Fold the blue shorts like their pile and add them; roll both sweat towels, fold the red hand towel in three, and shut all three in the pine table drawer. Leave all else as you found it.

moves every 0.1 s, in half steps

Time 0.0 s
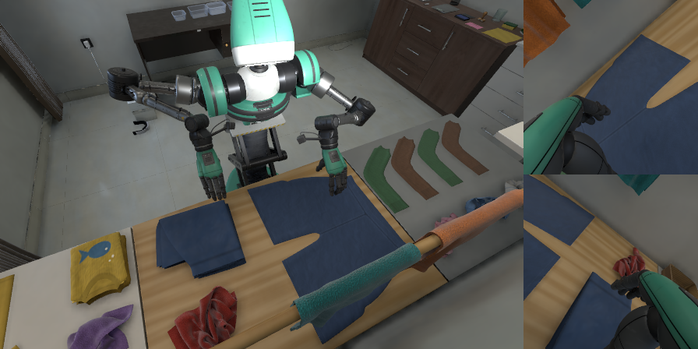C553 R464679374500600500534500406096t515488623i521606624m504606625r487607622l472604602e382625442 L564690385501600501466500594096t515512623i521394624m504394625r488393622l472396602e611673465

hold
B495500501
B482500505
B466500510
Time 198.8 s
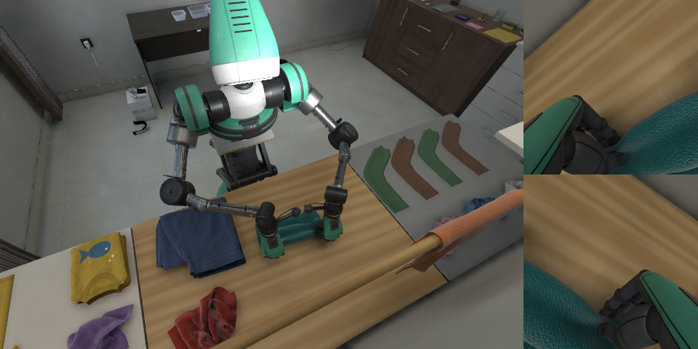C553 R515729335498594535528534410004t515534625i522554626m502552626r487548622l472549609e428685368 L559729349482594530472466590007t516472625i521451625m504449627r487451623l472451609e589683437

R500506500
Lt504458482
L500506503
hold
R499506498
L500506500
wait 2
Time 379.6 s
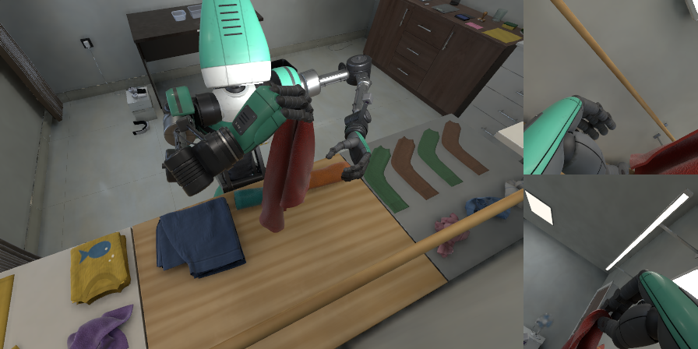C553 R517570340581534548529406517000t519540624i523558628m504554626r488547621l472549610e446637360 L552627353417500444444500583047t515484624i521423625m504422625r488422622l472420609e601635481

L476500481500498500500
L470498480
L467498479
L465498479
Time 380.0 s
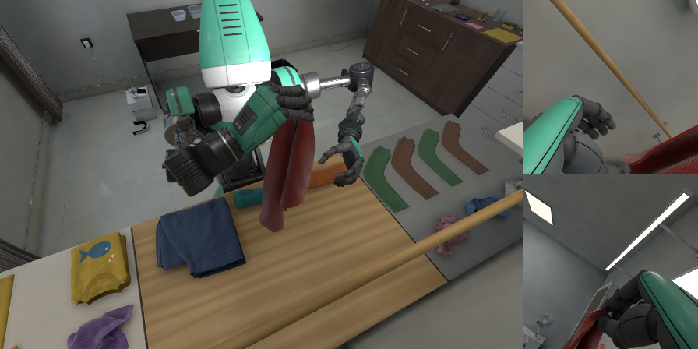C553 R517570340581534548529406517000t519540624i523558628m504554626r488547621l472549610e446637360 L546627349417500444444500583047t515484624i521423625m504422626r488422622l472420609e602638474

L466498478
L466498478
L466498478
L466500478
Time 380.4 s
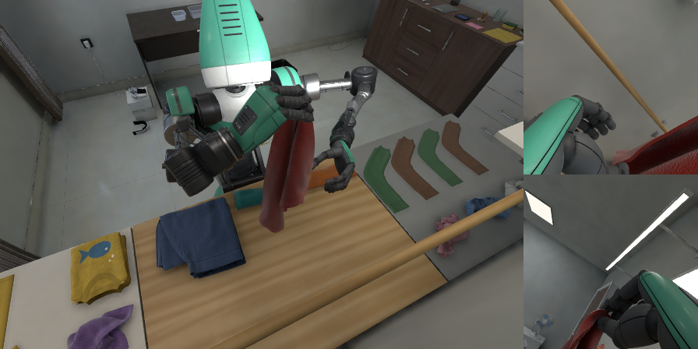C553 R517570340581534548529406517000t519540624i523558628m504554626r488547621l472549610e446637360 L539627344417500444444500583047t515484624i521423625m504422625r488422622l472420609e602637466

L467500479
L470500480
L475500483
L482498489
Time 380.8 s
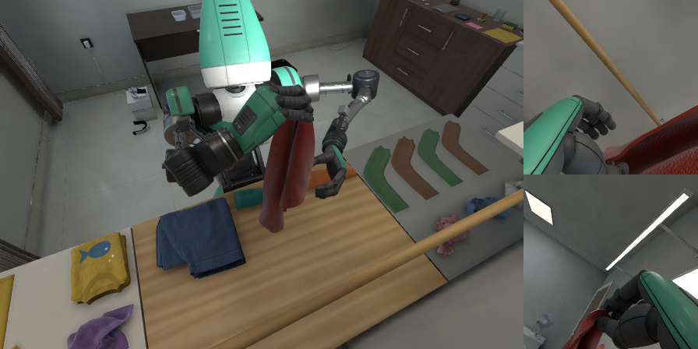C553 R517570340581534548529406517000t519540624i523558628m504554626r488547621l472549610e446637360 L533627339417500444444500583047t515484624i521423625m504422625r488422622l472420609e602637459

L488498494
hold
hold
hold
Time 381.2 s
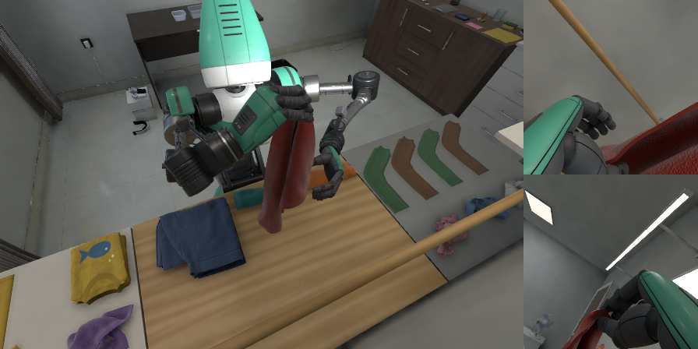C553 R517570340581534548529406517000t519540624i523558628m504554626r488547621l472549610e446637360 L531627338417500444444500583047t515484624i521423625m504422626r488422622l472420609e601636457

hold
hold
hold
hold
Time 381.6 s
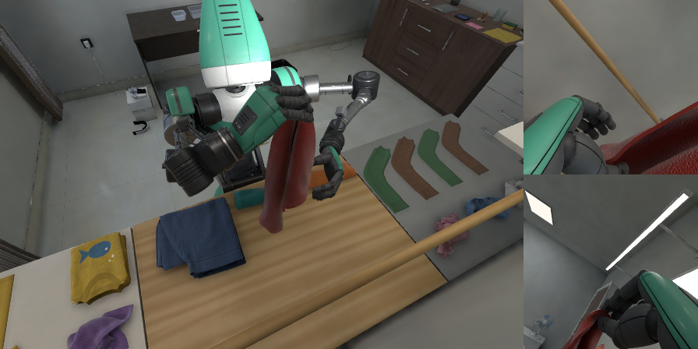C553 R517570340581534548529406517000t519540624i523558628m504554626r488547621l472549610e446637360 L531627338417500444444500583047t515484624i521423625m504422626r488422622l472420609e601636457

hold
hold
hold
hold
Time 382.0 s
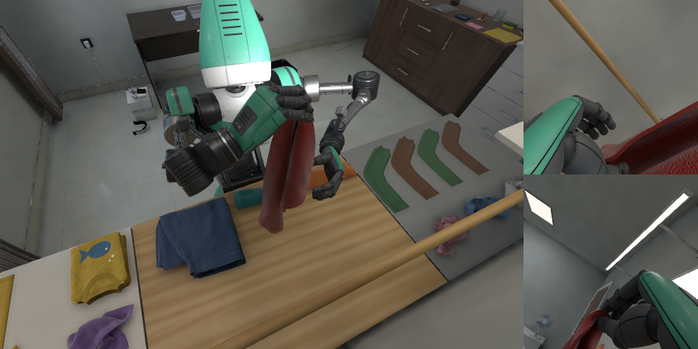C553 R517570340581534548529406517000t519540624i523558628m504554626r488547621l472549610e446637360 L531627338417500444444500583047t515484624i521423625m504422625r488422622l472420609e601636457

hold
hold
hold
hold
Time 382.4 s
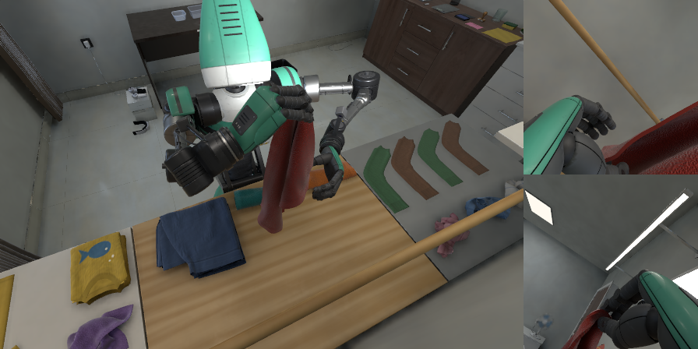C553 R517570340581534548529406517000t519540624i523558628m504554626r488547621l472549610e446637360 L531627338417500444444500583047t515484624i521423625m504422625r488422622l472420609e601636457

hold
hold
hold
hold
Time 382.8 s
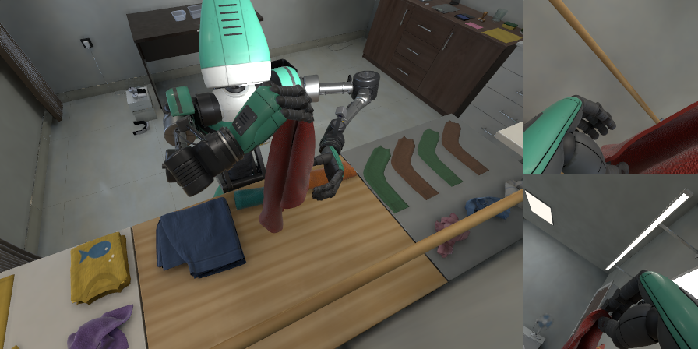C553 R517570340581534548529406517000t519540624i523558628m504554626r488547621l472549610e446637360 L531627338417500444444500583047t515484624i521423625m504422625r488422622l472420609e601636457

hold
hold
hold
hold
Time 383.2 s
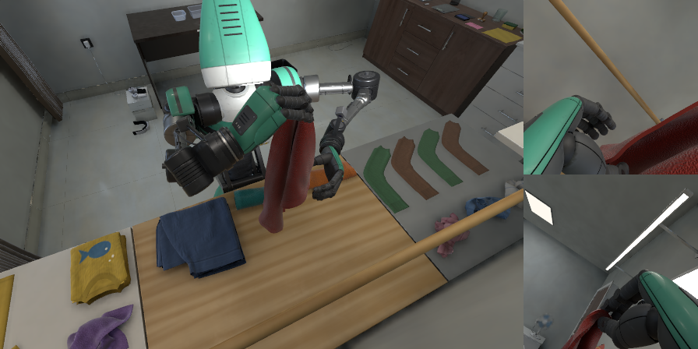C553 R517570340581534548529406517000t519540624i523558628m504554626r488547621l472549610e446637360 L531627338417500444444500583047t515484624i521423625m504422625r488422622l472420609e601636457

hold
hold
hold
hold
hold
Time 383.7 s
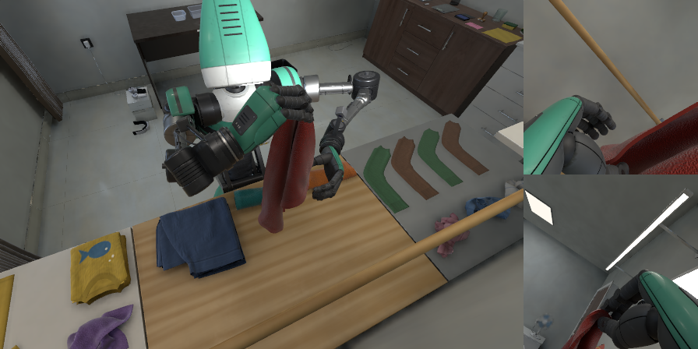C553 R517570340581534548529406517000t519540624i523558628m504554626r488547621l472549610e446637360 L531627338417500444444500583047t515484624i521423625m504422626r488422622l472420609e601636457

hold
hold
hold
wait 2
L497500500t500495500i500505500m500505500r500505500l500505500
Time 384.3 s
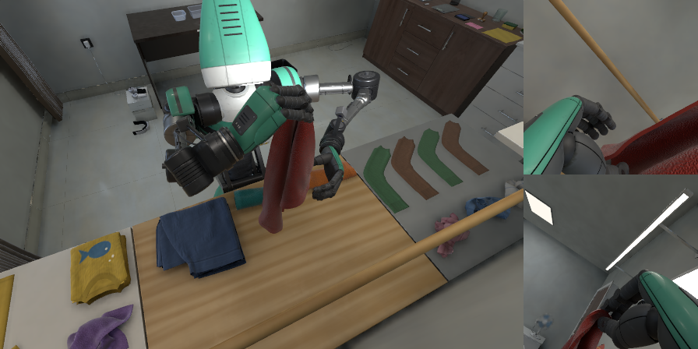C553 R517570340581534548529406517000t519540624i523558628m504554626r488547621l472549610e446637360 L531627338417500444444500583047t515484624i521423625m504422625r488422622l472420609e601636457

L494500499
Li500505500m500505500r500505500l500505500
L496500501t500496500i500505500m500505500r500505500l500505500
L496500501t500496500i500504500m500505500r500505500l500505500
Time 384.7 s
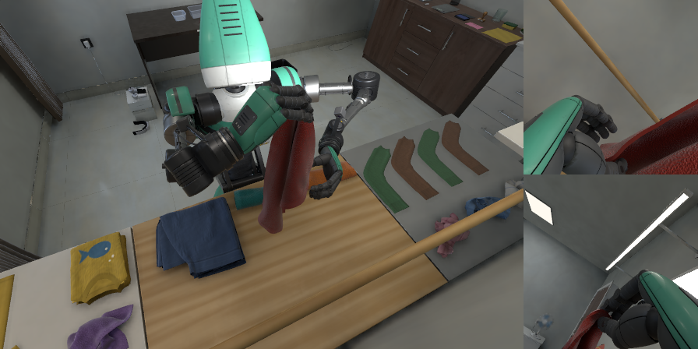C553 R517570340581534548529406517000t519540624i523558628m504554626r488547621l472549610e446637360 L530627338417500444444500583034t515479624i521429625m504429626r488429622l472427609e601636456

L494498499i500504500m500505500r500505500l500505500
L494498499t500496500i500505500m500506500r500505500l500505500
Lt500496500m500505500r500505500l500505500
Lt500496500i500505500m500506500r500505500l500505500
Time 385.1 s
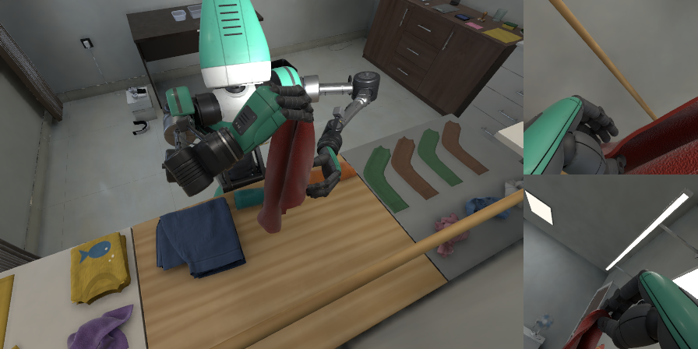C553 R517570340581534548529406517000t519540624i523558628m504554626r488547621l472549610e446637360 L530627338417500444444500583024t515474624i521435625m504436626r488436622l472433609e601636456

L498500501t500496500i500505500m500506500r500505500l500505500
Lt500496500i500505500m500506500r500505500l500505500
Lt500495500i500505500m500506500r500505500l500505500
Lt500495500i500505500m500506500r500505500l500505500
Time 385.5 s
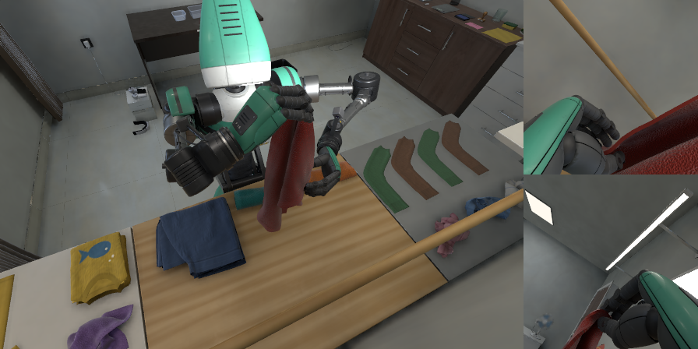C553 R517570340581534548529406517000t519540624i523558628m504554626r488547621l472549610e446637360 L529627338417500444444500583012t516469624i521441625m504443626r488442622l472439609e601636455

Lt499495500i500505500m500506500r500505500l501505500
Lt499495500i500505500m500506500r500505500l501506500
Lt500495500i500505500m500506500r500505500l500505500
Lt500495500i500505500m500506499r500505500l500505500
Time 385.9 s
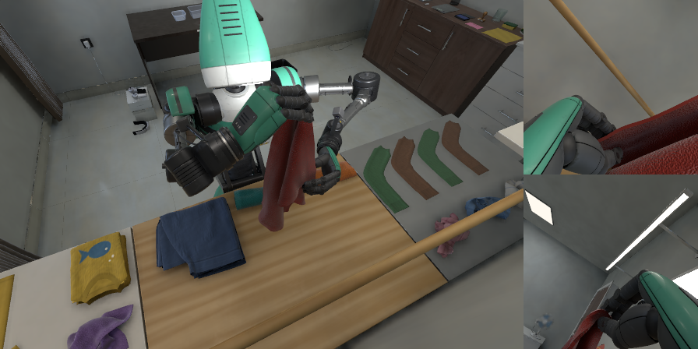C553 R517570340581534548529406517000t519540624i523558628m504554626r488547621l472549610e446637360 L529627338417500444444500583001t515464625i521446626m504450626r488448622l472446609e601636455

Lt500495500i500506499r500506500l500505500
Lt500493500i500506499l500505500
Lt500494499m500502499
Lt502483494i499509497m501507497
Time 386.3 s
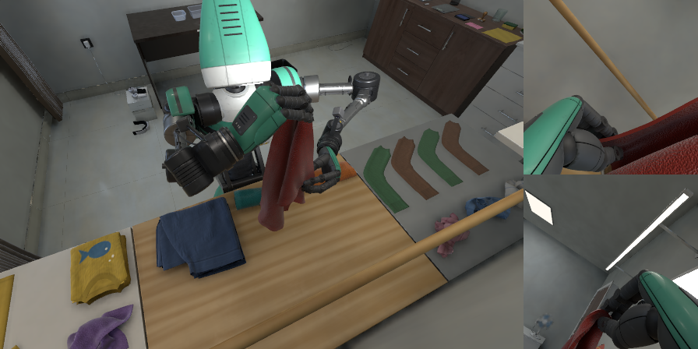C553 R517570340581534548529406517000t519540624i523558628m504554626r488547621l472549610e446637360 L529627338417500444444500583000t515464626i521448626m504450627r488453622l472451609e601636455

Lt503470487i498517493m501510495
Lt505460480i498521490m501513493
R499500498501502502500 L504496499500500497500t505461480
R499500496500504503500 L510494497501498492500m501512493
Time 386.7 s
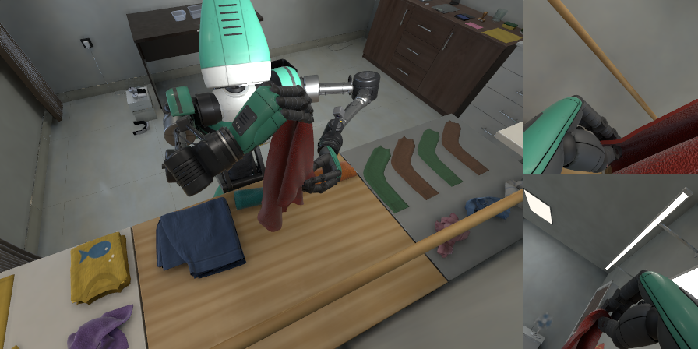C553 R517570339581534547530406516000t519540624i523558628m504554626r488547621l472549610e446637360 L530627338417501444444501583000t515461625i521449626m506451627r488453622l472451609e601636456

R500498490498508504500 L518490497501496484500i498521490
R499498486498510507500 L525484497501496477500
R500502483499512508500 L530480497503494473500
R500502483499512508500 L532480496503494473500
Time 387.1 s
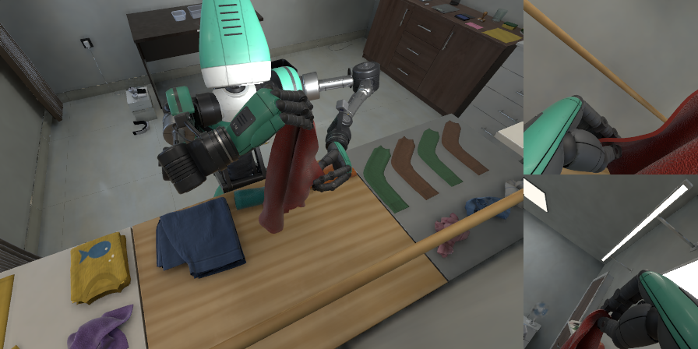C553 R518571336583539540536408515000t519540624i523558628m504554626r488547621l472549610e444635360 L536624337421515441441509580000t514461625i521449626m503451626r488453622l472451609e600629459

R500502483498512507500 L532482496503494473500
R499502481498512507500 L534480495503494473500
R500504480499512508500 L532480496503494473500
R499504481500512507500 L532480496501494474500
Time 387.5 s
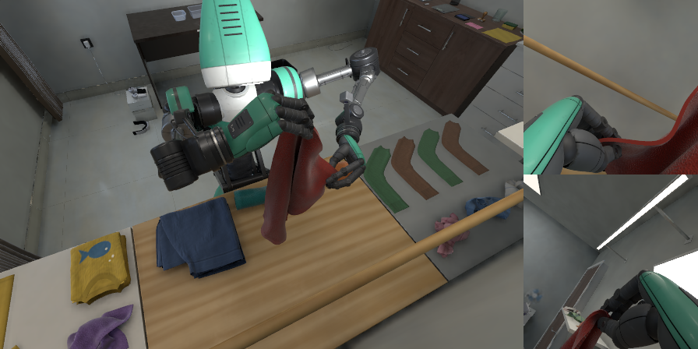C553 R518572331583544533542410513000t519540624i523557628m504554626r488547621l472549610e442633360 L544621336428531438441519578000t514461625i521449626m503452626r488453622l472451609e596618463

R499506481499512506500 L532480496501494474500e478458514
R497510480498512507500 L532480496503494473500e475454513
R497512480499512508500 L532480496503492473500e469450513
R496514481499512508500 L533478498503492473500e465448513
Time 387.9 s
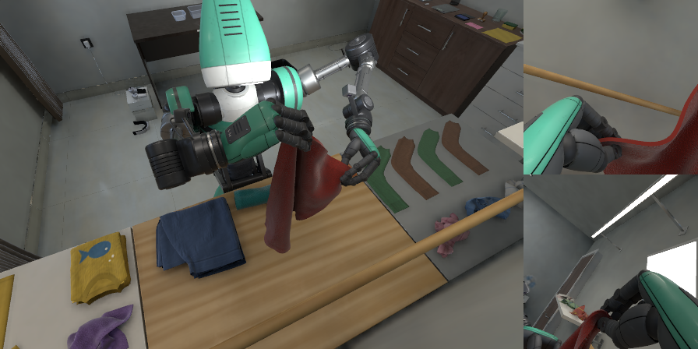C553 R517574327584549525548413509000t519540624i523557628m504554626r488547621l472549610e440633360 L551618335438545435442530576000t515461625i521449626m503452626r488453622l472451609e591608466

R496518481499512508500 L535480497503494473500e470460510
R499516481498512507500 L532476496503494473500e484480505
R503516480498512507500e486504498 L532480496503494473500
R506520481499512508500e486504498 L529480496503494473500
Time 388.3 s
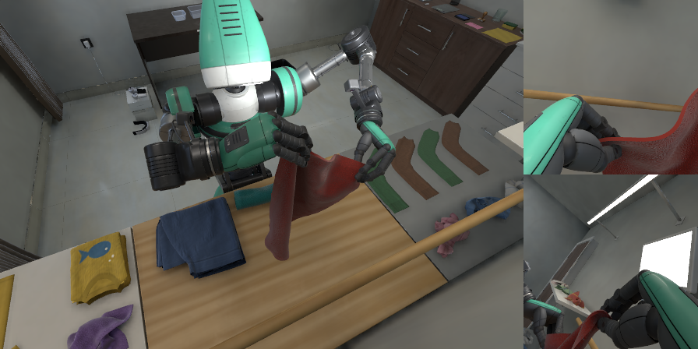C553 R517578322583554517554416506000t519540624i523557628m504554626r488547621l472549610e437634359 L559614334451557434445539574000t515461625i521449626m503452626r488453622l472451609e587603467

R505520484499512508500e488504497 L529478496503494473500
R505524484499512508500 L526478495501494474500
R505526484498512507500 L526480495501494474500
R507528482498512507500 L525478494501494472500
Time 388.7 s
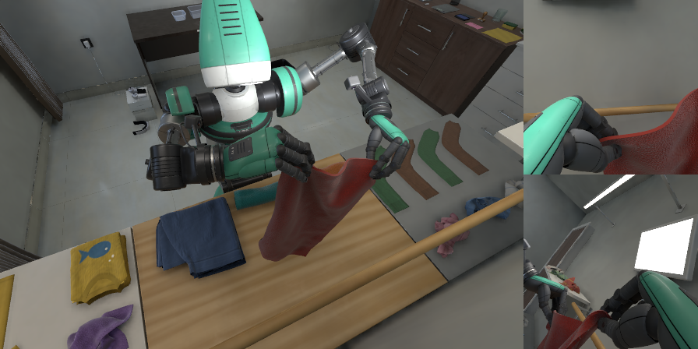C553 R518584318581558509559419502001t519540624i523557628m504553626r488547621l472549610e435636358 L565610333466566433451548572000t515461625i521449626m503452626r488453622l472451609e585600466

R506530481499512508500 L522480493503494473500
R507530482499512508500 L522480493501494474500
R508528484499512508500m501488494 L521482495501494474500e497498490
R508526484498512507500 L522484493501492474500e499502488
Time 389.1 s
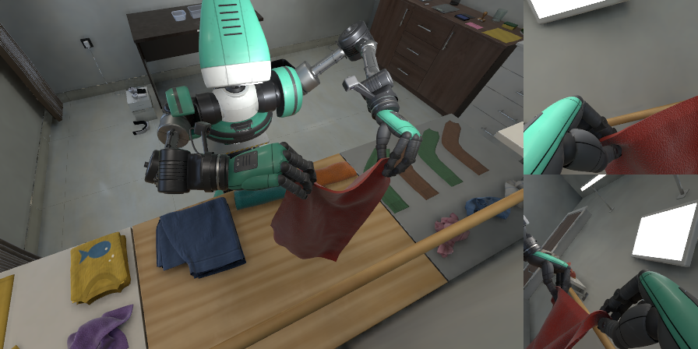C553 R520590314577563502563423498001t518540624i523557627m504553626r488547621l472549610e434639358 L570606331482572433458556571000t515460625i521449626m503452626r488453622l472451609e583598465

R510528483498512507500 L521486492501492474500e499500488
R511528484500512507500 L518488491503494473500e499500486
R512528486499512508500 L518488491503494473500e498498487
R515528487499512508500 L518490491503494473500e498500487
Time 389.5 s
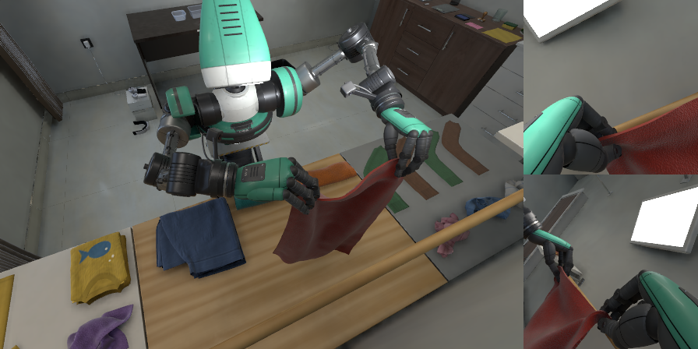C553 R522597310574568494567426492001t518539624i523557627m505553626r488547621l472549610e432641357 L576604329499575434466562570000t515460625i521449626m503452626r488453622l472451609e583598462

R513526488498512507500 L516490491501494474500e501502487
R513524488499510506500 L514492492501496477500e501502487
R511518492499508506500 L511494494500496483500e500502490
R508514494 L506496495501496487500e501502492
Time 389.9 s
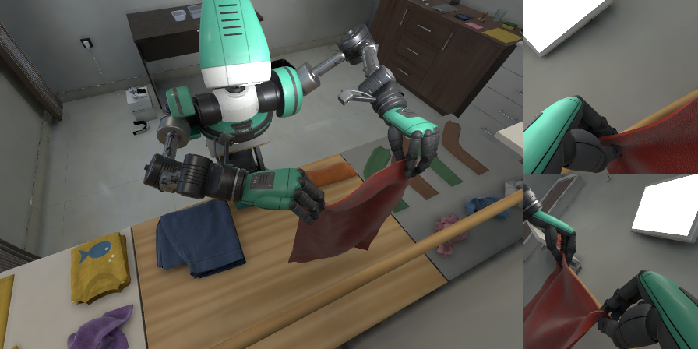C553 R525602307570571489570429488001t518539624i523557627m505553626r488547621l472549610e432642357 L579603327513574434473566570000t515460625i521449626m503452626r488453622l472451609e583599459

R503506498498504501500 L504498499500498493500e501502494
hold
hold
L500498500500500500500
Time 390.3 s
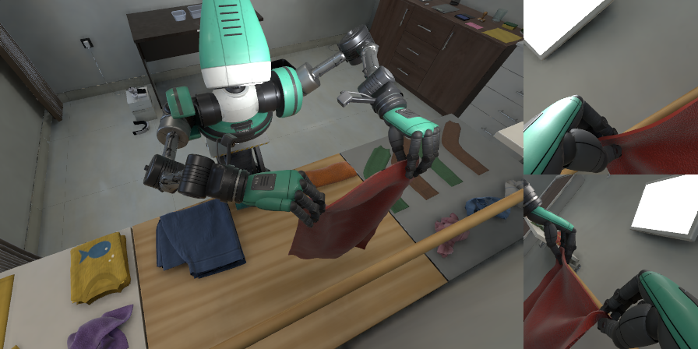C553 R525602307570571488570429488001t518539624i523557627m505553626r488547621l472549610e432643357 L579603327515574434474567570000t515460625i521449626m503452626r488453622l472451609e583599459

L500498500
hold
hold
hold
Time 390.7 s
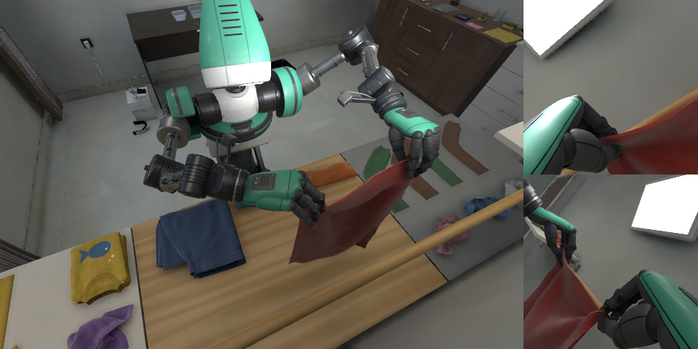C553 R525602307570571488570429488001t518539624i523557627m505553626r488547621l472549610e432643357 L579603327515574434474567570000t515460625i521449626m503452626r488453622l472451609e583599459

hold
hold
hold
hold
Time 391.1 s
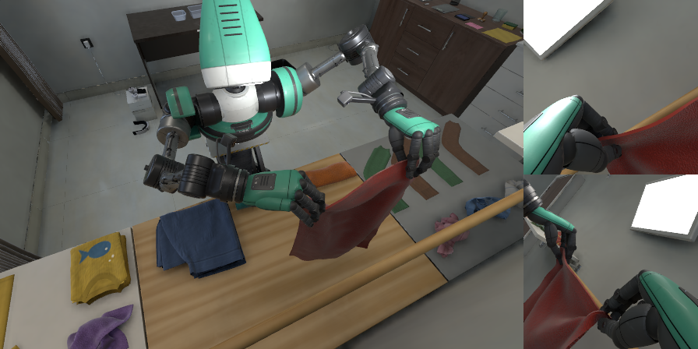C553 R525602307570571488570429488001t518539624i523557627m505553626r488547621l472549610e432643357 L579603327515574434474567570000t515460625i521449626m503452626r488453622l472451609e583599459

hold
hold
hold
hold
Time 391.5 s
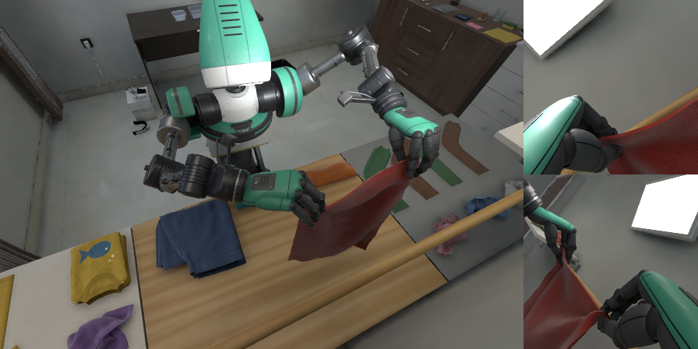C553 R525602307570571488570429488001t518539624i523557627m505553626r488547621l472549610e432643357 L579603327515574434474567570000t515460625i521449626m503452626r488453622l472451609e583599459

hold
hold
hold
hold
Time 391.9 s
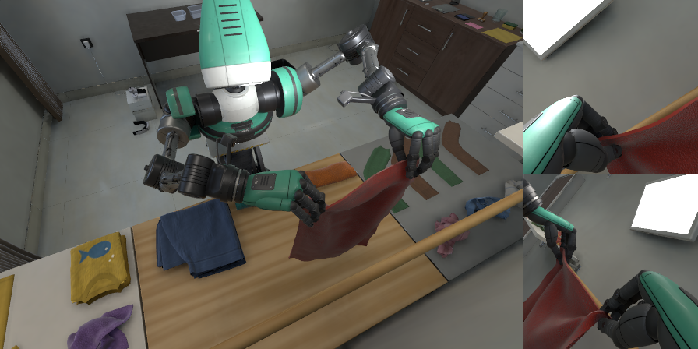C553 R525602307570571488570429488001t518539624i523557627m505553626r488547621l472549610e432643357 L579603327515574434474567570000t515460625i521449626m503452626r488453622l472451609e583599459

hold
hold
hold
hold
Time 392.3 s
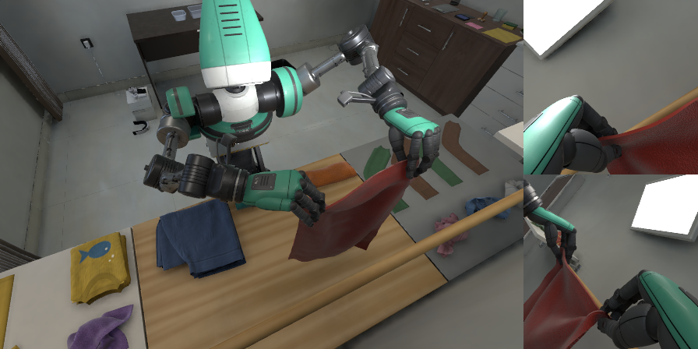C553 R525602307570571488570429488001t518539624i523557627m505553626r488547621l472549610e432643357 L579603327515574434474567570000t515460625i521449626m503452626r488453622l472451609e583599459

hold
hold
hold
hold
